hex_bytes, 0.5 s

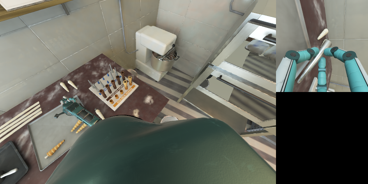R -561 671 312, -65 32 69, 27 -75 61, 15, tips 0 -17 152, 12 7 151, -15 9 152. Base. Camera 1534, 0 86 50, 100 0 0

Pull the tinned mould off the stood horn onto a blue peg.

77AA819436B794E3E4FF8800800800800800800800800800800800800
